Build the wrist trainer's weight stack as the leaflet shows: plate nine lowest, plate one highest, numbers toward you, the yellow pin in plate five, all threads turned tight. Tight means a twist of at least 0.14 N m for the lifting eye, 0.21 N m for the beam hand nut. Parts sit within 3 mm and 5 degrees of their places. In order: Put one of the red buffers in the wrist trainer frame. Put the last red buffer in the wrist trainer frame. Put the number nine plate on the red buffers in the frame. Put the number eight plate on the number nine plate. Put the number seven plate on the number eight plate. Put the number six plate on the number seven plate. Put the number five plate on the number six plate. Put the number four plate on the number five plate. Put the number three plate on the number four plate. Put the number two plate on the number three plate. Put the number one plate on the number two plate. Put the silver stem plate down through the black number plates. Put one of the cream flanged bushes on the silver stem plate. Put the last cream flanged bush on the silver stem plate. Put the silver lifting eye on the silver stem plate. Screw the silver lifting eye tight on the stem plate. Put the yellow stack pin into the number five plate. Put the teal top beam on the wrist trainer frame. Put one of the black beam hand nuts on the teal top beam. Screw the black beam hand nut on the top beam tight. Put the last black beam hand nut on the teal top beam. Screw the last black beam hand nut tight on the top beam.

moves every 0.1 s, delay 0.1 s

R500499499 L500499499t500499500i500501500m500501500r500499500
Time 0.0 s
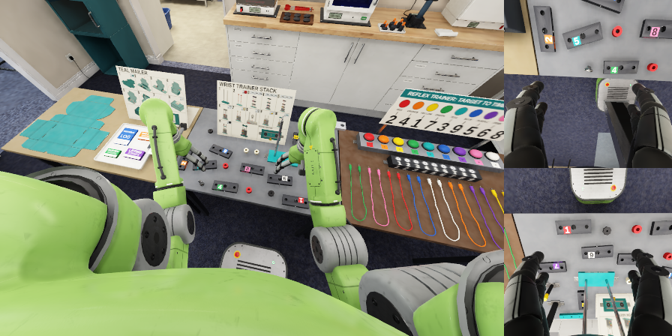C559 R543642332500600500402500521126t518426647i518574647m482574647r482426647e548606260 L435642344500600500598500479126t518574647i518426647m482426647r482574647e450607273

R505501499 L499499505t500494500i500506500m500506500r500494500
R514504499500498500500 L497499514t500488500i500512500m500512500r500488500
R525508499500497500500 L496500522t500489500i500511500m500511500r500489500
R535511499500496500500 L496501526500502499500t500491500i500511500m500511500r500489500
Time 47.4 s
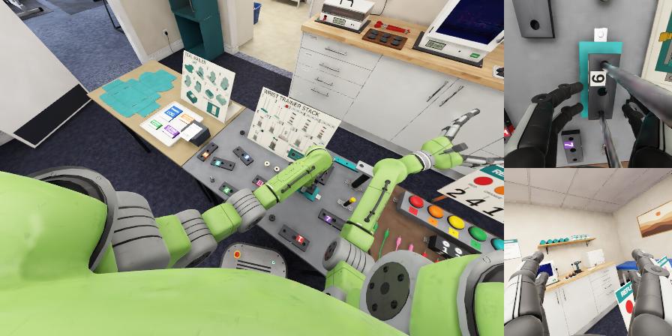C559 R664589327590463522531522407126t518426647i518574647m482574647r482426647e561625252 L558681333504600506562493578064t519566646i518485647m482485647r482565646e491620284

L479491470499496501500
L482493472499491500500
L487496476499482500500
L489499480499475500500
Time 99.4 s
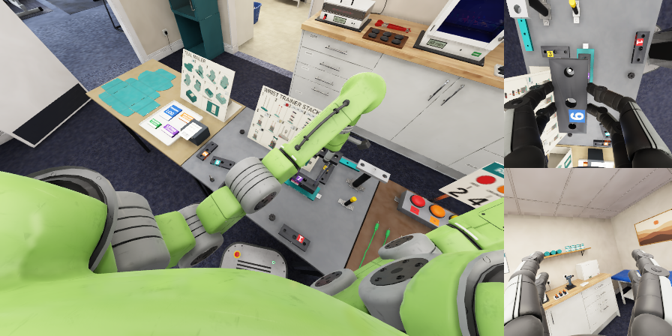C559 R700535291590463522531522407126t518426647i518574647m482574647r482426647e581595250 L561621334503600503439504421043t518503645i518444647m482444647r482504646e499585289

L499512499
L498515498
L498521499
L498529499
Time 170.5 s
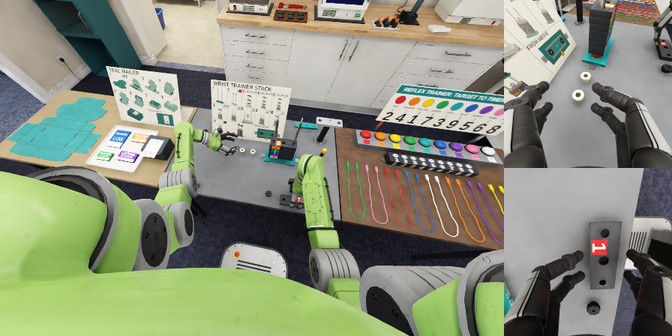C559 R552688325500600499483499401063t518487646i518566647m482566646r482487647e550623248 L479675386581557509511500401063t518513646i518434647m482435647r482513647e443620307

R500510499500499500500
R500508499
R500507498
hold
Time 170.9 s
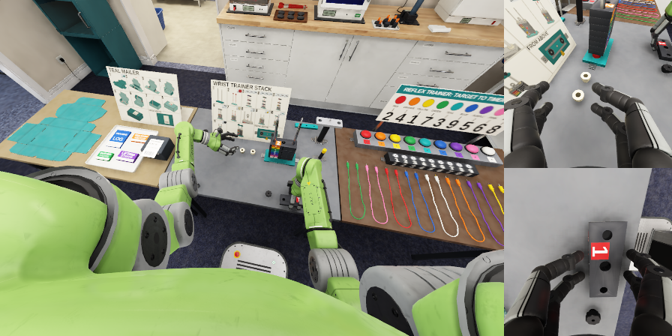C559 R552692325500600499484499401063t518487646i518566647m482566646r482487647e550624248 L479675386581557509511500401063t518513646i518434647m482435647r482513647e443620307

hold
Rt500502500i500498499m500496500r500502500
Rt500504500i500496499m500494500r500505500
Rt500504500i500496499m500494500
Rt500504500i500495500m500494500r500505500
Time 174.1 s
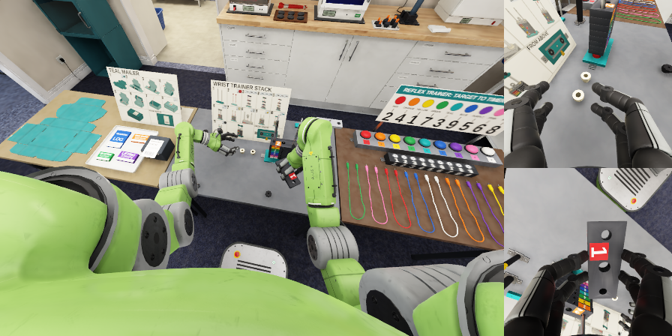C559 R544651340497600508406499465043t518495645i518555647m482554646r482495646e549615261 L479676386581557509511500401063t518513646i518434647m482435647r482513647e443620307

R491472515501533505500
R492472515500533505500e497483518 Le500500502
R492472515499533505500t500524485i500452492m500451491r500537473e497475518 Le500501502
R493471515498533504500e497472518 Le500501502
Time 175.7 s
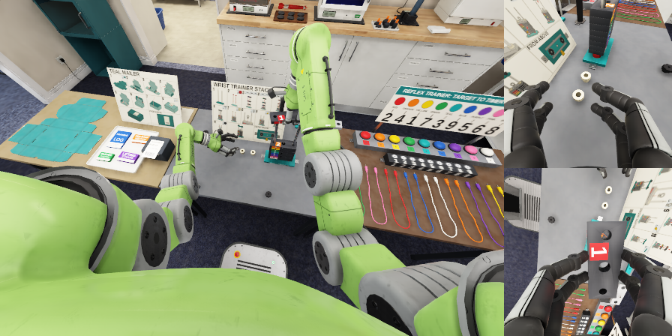C559 R536611369500600504498496600043t518495645i518555647m482554646r482495646e543580295 L479677386581557509511500401063t518513646i518434647m482435647r482513647e443623306

R509499513498516500500
R507504508499510500500
R504511503500505500500t500523486r500536474
R502511500
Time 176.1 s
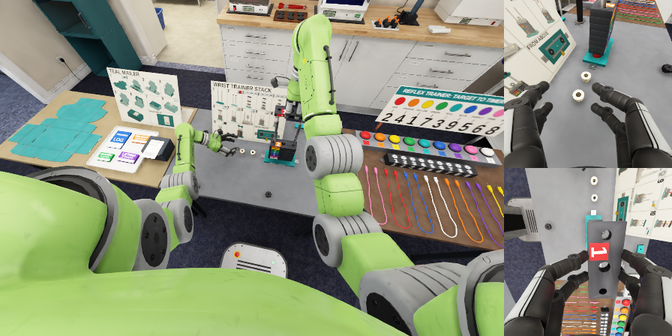C559 R539613375501600499520501598043t518495645i518555647m482554646r482495646e544577303 L479677385581557509511500401063t518513646i518434647m482435647r482513647e443623306

R501507498
R501501497502500500500
hold
hold
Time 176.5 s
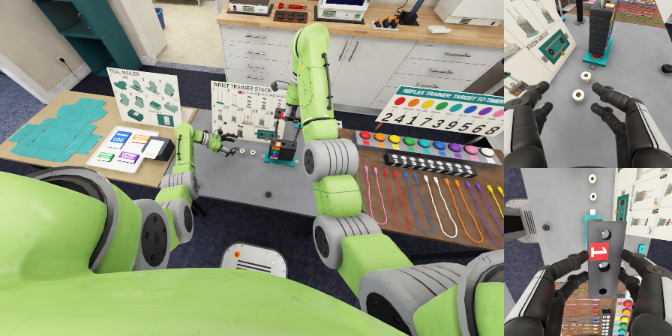C559 R539616375501600500521500598043t518495645i518554647m482554646r482495646e545580303 L479677386581557509511500401063t518513646i518434647m482435647r482513647e443623306

hold
hold
hold
R501496497
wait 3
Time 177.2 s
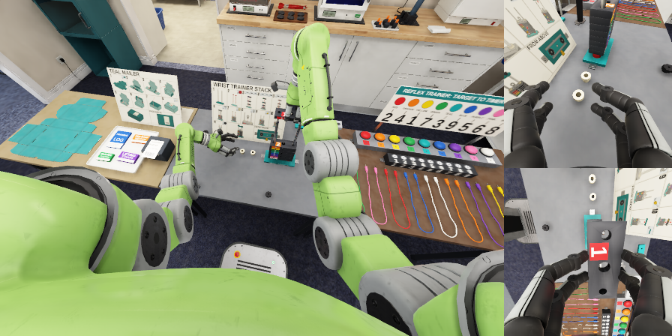C559 R539615375501600501521499598043t518495645i518554647m482554646r482495646e545581302 L479677386581557509511500401063t518513646i518434647m482435647r482513647e443623306

R501502498501499500500
R500507498502499501500
R500511498e501512499
R501511498e501509499
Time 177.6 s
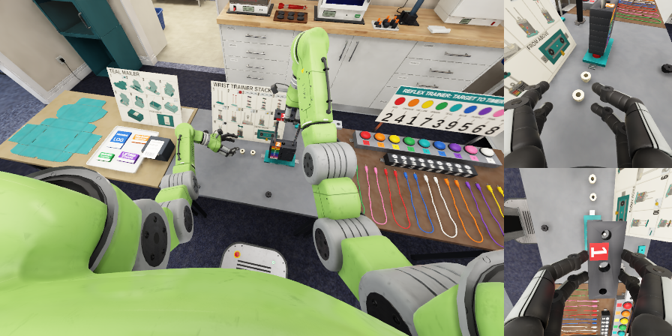C559 R539618375500600501520499598043t518495645i518554647m482554646r482495646e545583302 L479677386581557509511500401063t518513646i518434647m482435647r482513647e443623306

R501510498e500506499
R501507498
R501502498
Rt500522487i500453492m500452491r500536475
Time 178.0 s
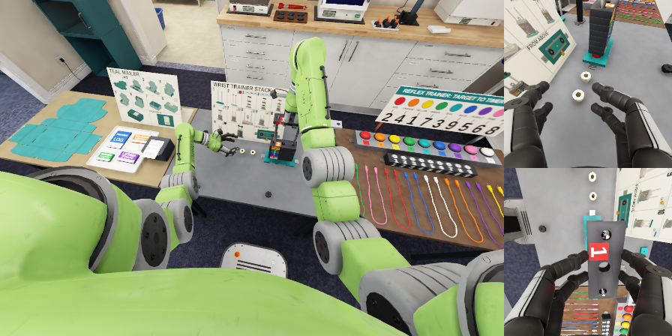C559 R539623375500600501520499598043t518495645i518554647m482554646r482495646e545586301 L479677386581557509511500401063t518513646i518434647m482435647r482513647e443623306

hold
hold
R501501498
R501506498501500499500
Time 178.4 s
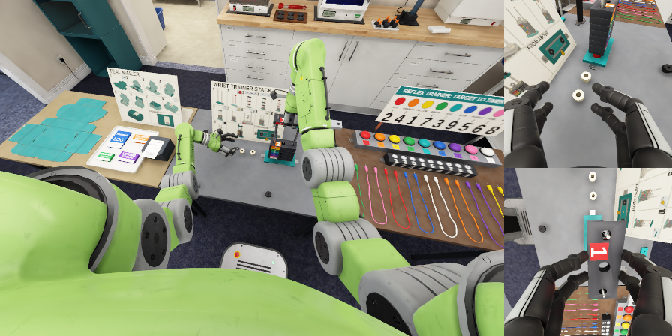C559 R539623375500600502520498598043t518495645i518554647m482554646r482495646e545587301 L479677386581557509511500401063t518513646i518434647m482435647r482513647e443623306

R501512497e500508499
R500517498e500510498
R500526498e501518498 Le500499502
R500536498e501526497 Le500498502
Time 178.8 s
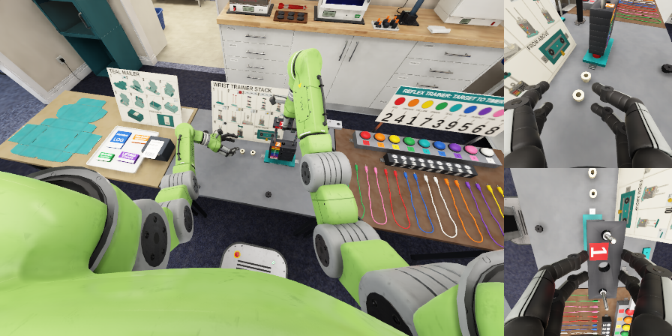C559 R539630375501600502520498598043t518495646i518554647m482554646r482495646e545590300 L479677386581557509511500401063t518513646i518434647m482435647r482513647e443623306

R501543498e501529496 Le500496503
R501545498e501528496 Le500496503
R501539498
R500529498
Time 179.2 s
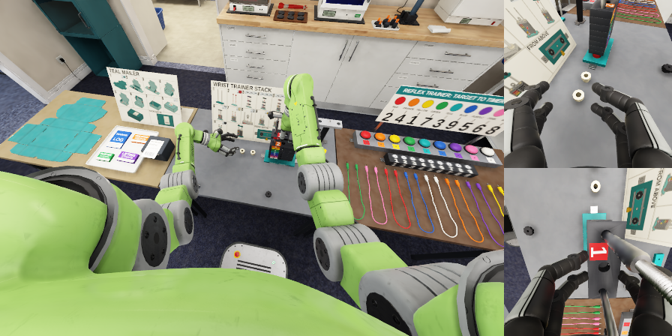C559 R539648375501600501520499598043t518495646i518554647m482554646r482495646e545600299 L479677386581557509511500401063t518513646i518434647m482435647r482513647e443622306

R500519498
R500513498
R501509498
R501506498
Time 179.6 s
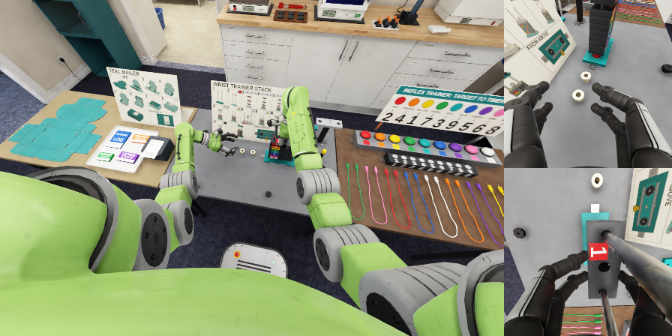C559 R539657375501600502520498598043t518495646i518554647m482554646r482495646e545606298 L479677386581557509511500401063t518513646i518434647m482435647r482513647e443622306

R501502498
hold
hold
Rt500489501i500508500m500508500r500495500
Rt500484501i500510500m500510500r500490502
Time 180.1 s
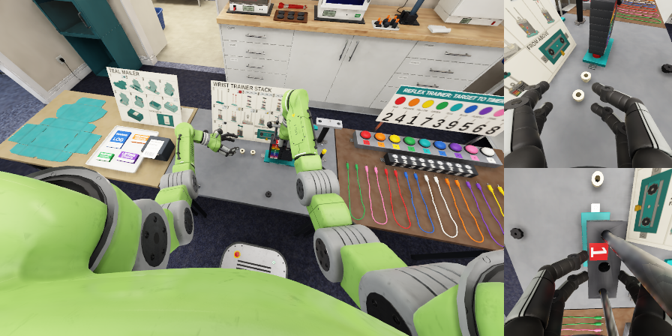C559 R539658375501600502520498598044t518495646i518554647m482554646r482495646e545607297 L479677386581557509511500401063t518513646i518434647m482435647r482513647e443622306

Rt500485500i500511499m500511499r500490501
R500501498t500494501i500510499m500510499r500490502
R501503498t500504501i500505500m500505500r500498500
Rt500507500i500501500m500501500r500502499
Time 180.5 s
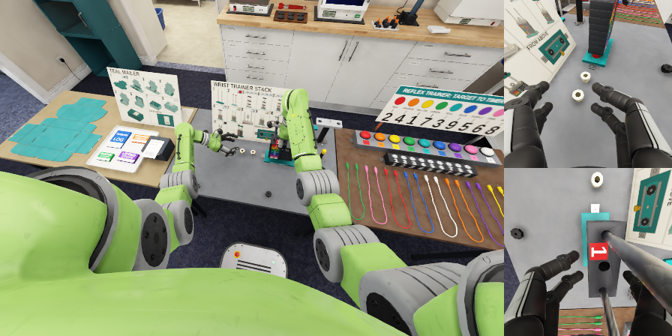C559 R539658376501600502520498598070t518480646i518567646m482566646r482484648e545607298 L479677386581557509511500401063t518513646i518434647m482435647r482513647e443622307

hold
hold
Rt500501500
Rr500501500
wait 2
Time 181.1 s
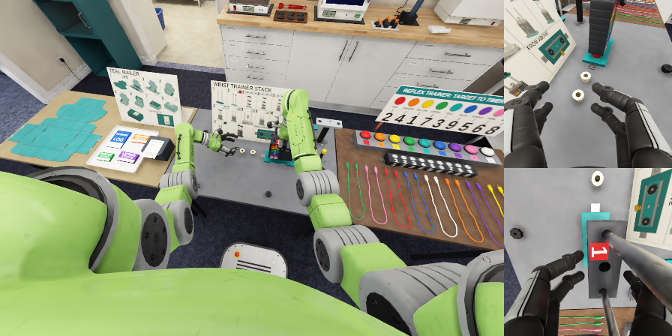C559 R539659375501600502520498598063t518487646i518566646m482566646r482487647e545607297 L479677386581557509511500401063t518513646i518434647m482435647r482513647e443622307

R501490499 L501494492
R500481498 L501488485
R499479492 L501483479e504512476
R498483484 L501481476500499500500e504513475
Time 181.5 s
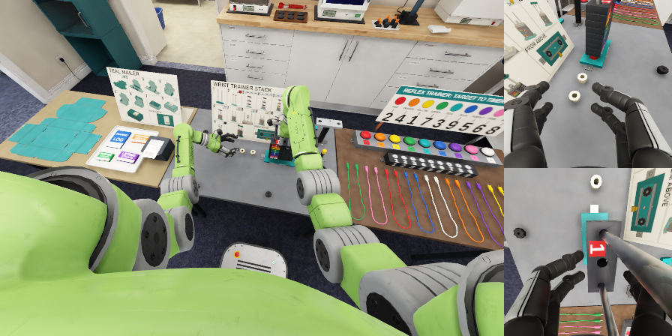C559 R539654375501600503520497598063t518487646i518566646m482566646r482487647e545606297 L479674382581558509511500401063t518513646i518434647m482435647r482513647e444623302

R497486474 L502483478
R495487466 L502487484
R496490463 L501493492
R500491465500499500500
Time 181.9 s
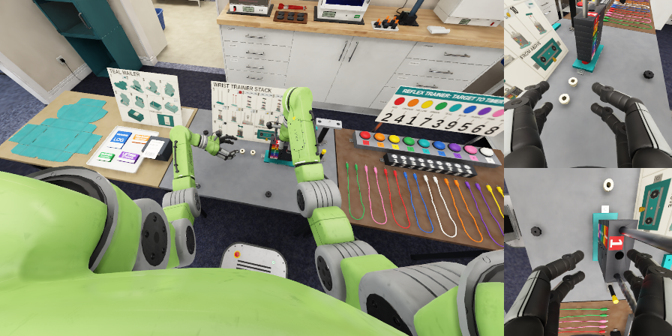C559 R537648363501600504520496598063t518487646i518566646m482566646r482487647e544609287 L479668375581558510512500401063t518513646i518434647m482435647r482513647e445628293

R510495471
R520498477500499499500e509501478 Le500500502
R534499483500500499500e513500484
R544499488500501500500e516499488 Le500500501
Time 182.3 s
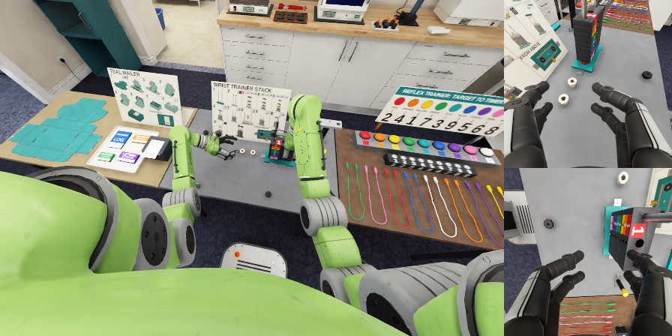C559 R542647354501600505519495598063t518487646i518566646m482566646r482487647e546611279 L479668375581557510512500401063t518513646i518434647m482435647r482513647e445628294

R550499498e518498500
R552499509e519494512
R553499522499501500500e521489525
R555500531498501500500e524483533
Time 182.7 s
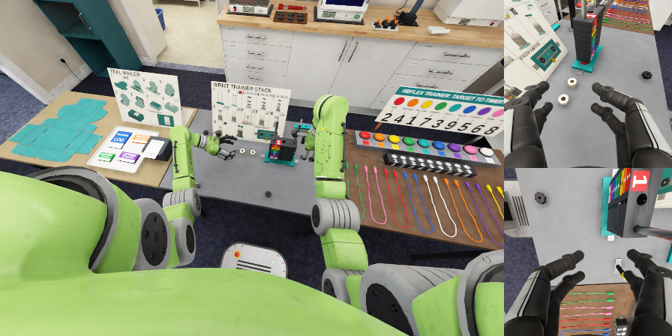C559 R565647356500600504520496598063t518487646i518566646m482566646r482487647e556608281 L479668375581557510512500401063t518513646i518434647m482435647r482513647e445629294

R555499535
R554498535499500500500
R548498532499500499500
R540498527499500499500
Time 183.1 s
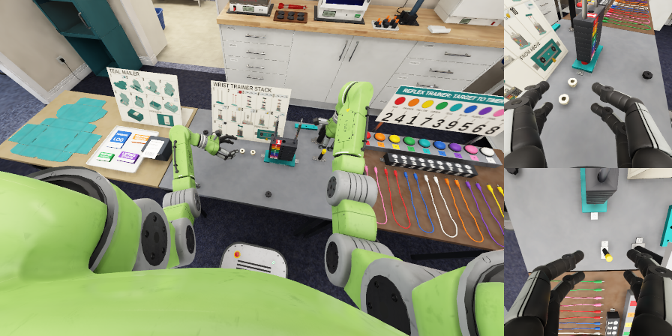C559 R587646370500600500520500598063t518487646i518566646m482566646r482487647e567599296 L479668375581558510512500401063t518513646i518434647m482435647r482513647e445629293

R529499519
R519498513
R509499506
hold
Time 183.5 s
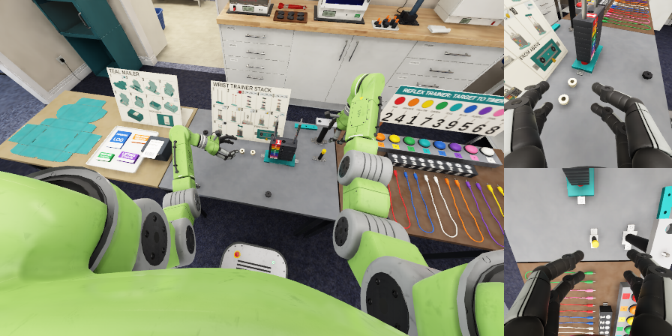C559 R596646376500600499520501598063t518487646i518566646m482566646r482487647e571593302 L479668375581558510512500401063t518513646i518434647m482435647r482513647e445629293

hold
hold
hold
hold
R499500499
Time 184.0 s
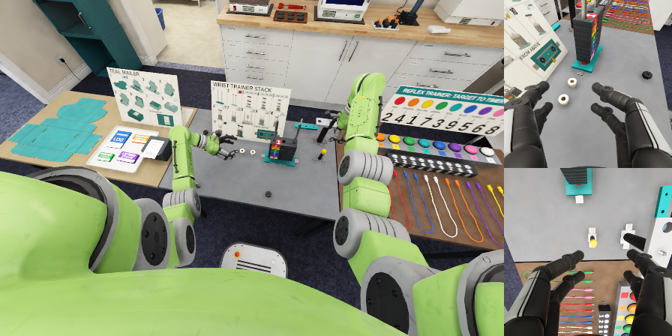C559 R596646376500600500521500598063t518487646i518566646m482566646r482487647e572593303 L479668375581558510512500401063t518513646i518434647m482435647r482513647e445629293

R499500499
hold
R500499499
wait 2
B506500500
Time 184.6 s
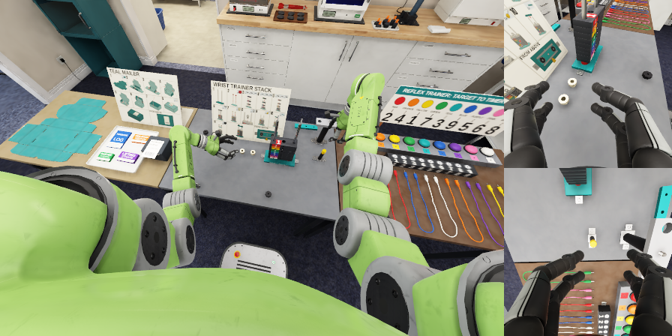C559 R596647376500600500521500598063t518487646i518566646m482566646r482487647e572593303 L479668375581558510512500401063t518513646i518434647m482435647r482513647e445629293

B517500501
B530500501
B539500501
B544500501
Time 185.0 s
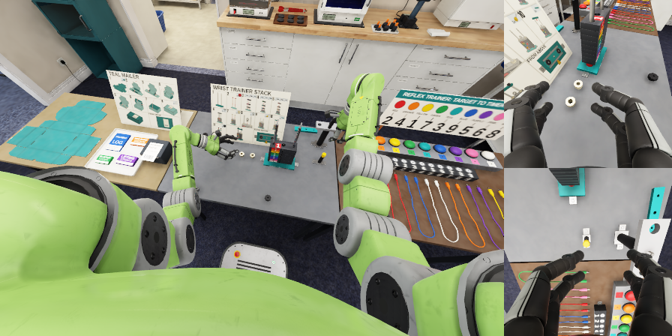C559 R596646378501600501520499598063t518487646i518566646m482566646r482487647e572593304 L479667377581557510512500401063t518513646i518434647m482435647r482513647e445629294

B545500501
B541499501
B534499501
B523500501
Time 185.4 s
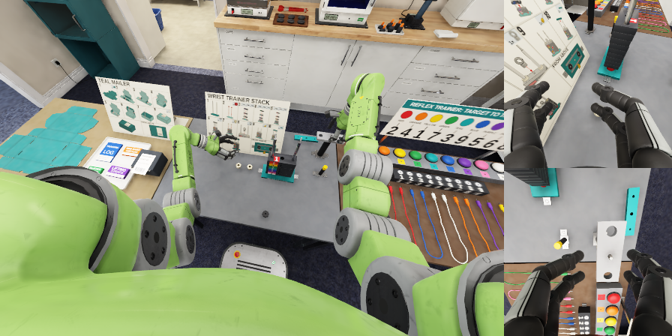C560 R596647375500600500520500598063t518487646i518566646m482566646r482487647e571593299 L479668374581558509512499401063t518513646i518434647m482435647r482513647e444628290

B511500500
hold
hold
hold
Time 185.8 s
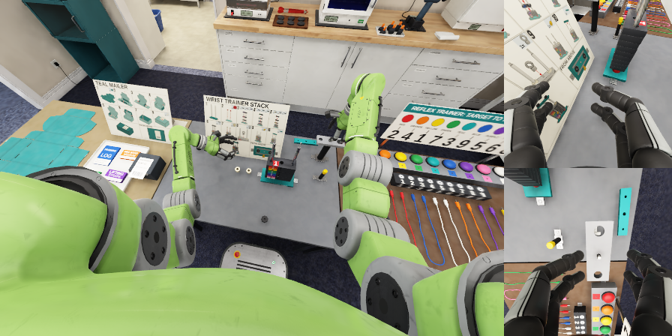C559 R596646376500600500520500598063t518487646i518566646m482566646r482487647e572593302 L479668374581558510512500401063t518513646i518434647m482435647r482513647e445629292

hold
hold
hold
hold
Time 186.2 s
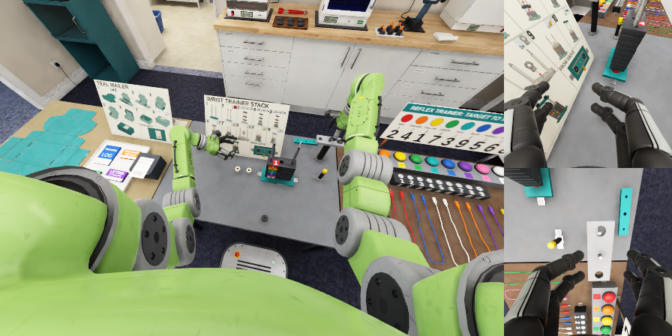C559 R596647376500600500521500598063t518487646i518566646m482566646r482487647e572593303 L479668375581558510512500401063t518513646i518434647m482435647r482513647e445629293

hold
hold
hold
R500505498
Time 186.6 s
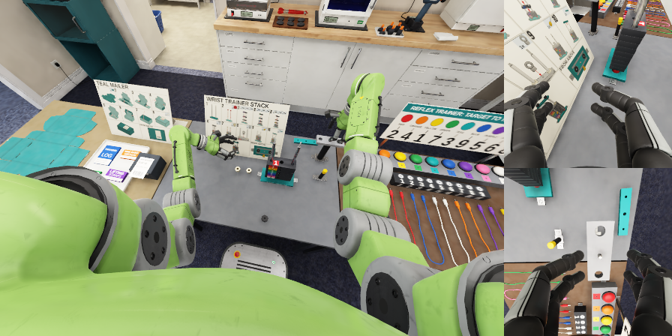C559 R596646376500600500521500598063t518487646i518566646m482566646r482487647e572593303 L479668375581557510512500401063t518513646i518434647m482435647r482513647e445629293

R500511497
R499513496
R499510496
R500505497
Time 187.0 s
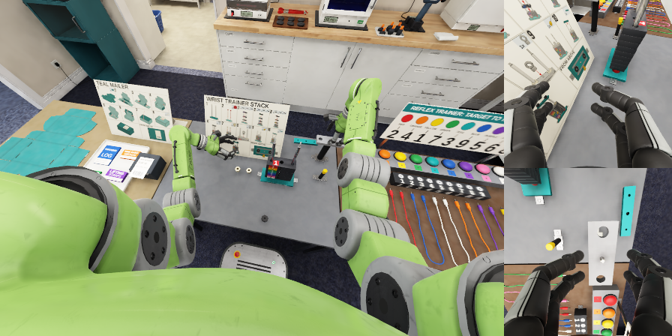C559 R596651375500600500520500598063t518487646i518566646m482566646r482487647e571595302 L479668375581558510512500401063t518513646i518434647m482435647r482513647e445629293

R500501498500501500500
hold
hold
R500506499
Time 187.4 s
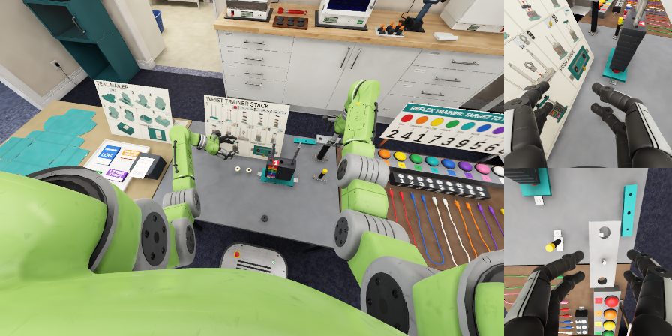C559 R596652375500600500521500598063t518487646i518566646m482566646r482487647e571596302 L479668375581558510512500401063t518513646i518434647m482435647r482513647e445629293

R501512499
R501513499
R501510499501500501500
R500508498
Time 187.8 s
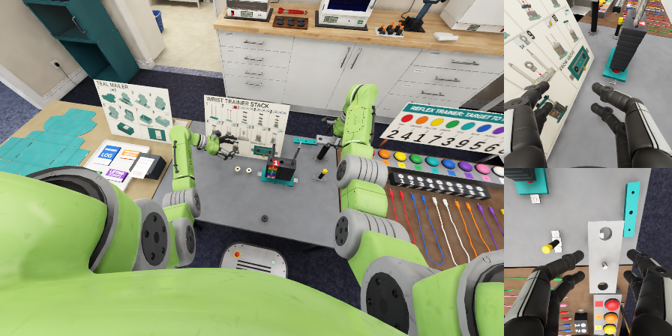C559 R596656376500600500521500598063t518487646i518566646m482566646r482487647e572597302 L479668375581558510512500401063t518513646i518434647m482435647r482513647e445629293

R500507498
hold
hold
hold
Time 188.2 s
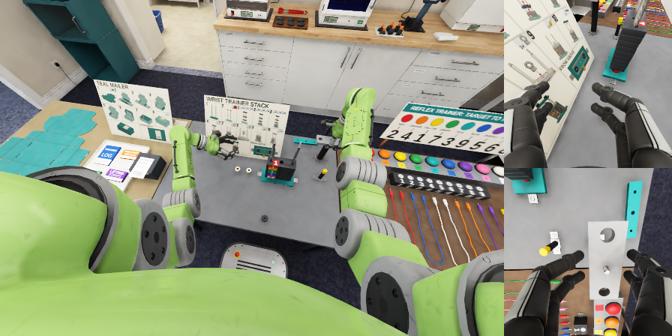C559 R596659376499600500521500598063t518487646i518566646m482566646r482487647e572599302 L479668375581558510512500401063t518513646i518434647m482435647r482513647e445629293

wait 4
Rt500504500i500494500m500494500r500505500
hold
Rt500504500i500494500m500494500r500505500
Rt500504500i500494500m500494500r500506499
Rt500504500i500494500m500493500
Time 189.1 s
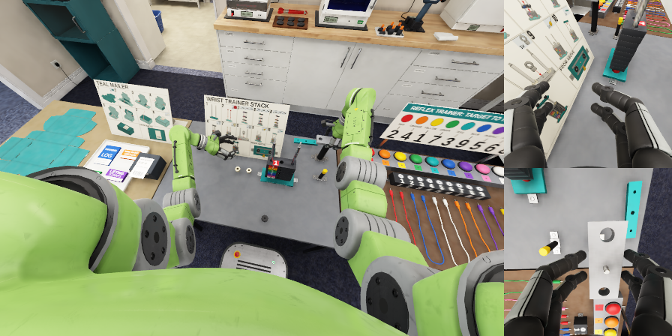C559 R596659376499600500521500598054t518491646i518560646m482560646r482491647e572599302 L479668375581558510512500401063t518513646i518434647m482435647r482513647e445629293

Rt500504500i500494500m500498500r500503500
Rt500505497i500489501m500489501r500508496
R500498498t500515491i500471500m500469500r500524486
Rt500524484i500453494m500452494r500536474
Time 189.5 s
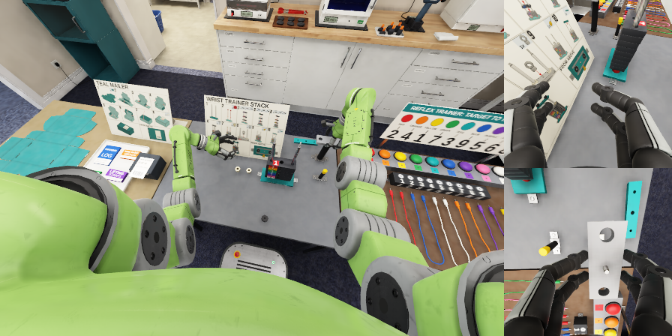C559 R596659376499600500521500598046t518495646i518557646m482557646r482495646e572599302 L479668375581558510512500401063t518513646i518434647m482435647r482513647e445629293

Rt500525483i500449492m500448491r500538471
hold
R500498498r500537472
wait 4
R500497498
hold
hold
R500489498
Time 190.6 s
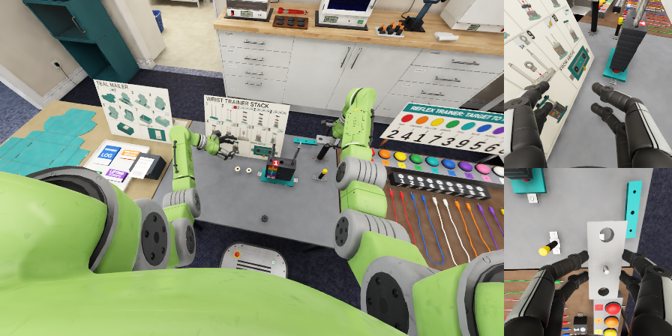C559 R596659375499600500521500598043t518496645i518555646m482555646r482496646e572599301 L479668375581558510512500401063t518513646i518434647m482435647r482513647e445629293

R500478498
R500462499
R499449498
R499442498t500524485i500451492m500451492
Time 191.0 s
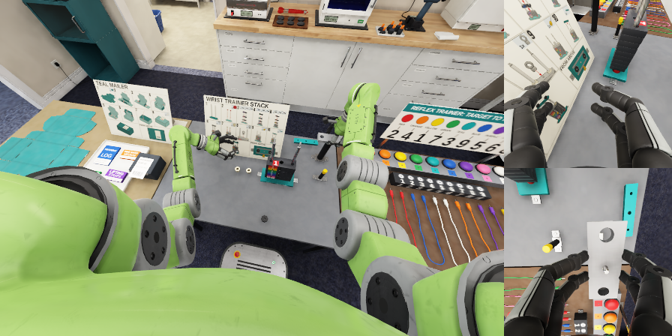C560 R596652375499600500521500598043t518496645i518555647m482555646r482496646e571597301 L479668374581558510512500401063t518513646i518434647m482435647r482513647e444629292

R499441498
R499441498
R499442498e501459507 Le500500503
R498449499e500461506 Le500501502
